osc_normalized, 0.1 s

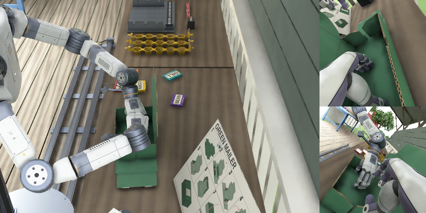R 520 -195 135, 5 46 -89, 10 88 46, 28, tips 16 17 107, 16 77 108, 6 43 74, -10 40 66, -21 39 59. L 535 -39 16, 1 -1 -100, -13 99 -1, 82, tips 14 4 124, 21 -94 125, 4 -91 124, -13 -94 122, -28 -96 107. Base. Camera 408 -1395 1135, 14 79 -59, 98 -18 -1

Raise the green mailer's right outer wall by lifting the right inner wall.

[-0.006, -0.143, -0.054, -0.033, 0.010, -0.029, 0.40, 0.000, 0.000, 0.000, 0.000, 0.000, 0.000, 0.000, 0.000, 0.000, 0.000, 0.000, 0.000, 0.000, 0.000, 0.000, 0.000, 0.000, 0.000, 0.000, 0.000, 0.000, -0.63, 0.000, 0.000, 0.000, 0.000, 0.000, 0.000, 0.000, 0.000, 0.000, 0.000, 0.000, 0.000, 0.000, 0.000, 0.000, 0.000, 0.000, 0.000]
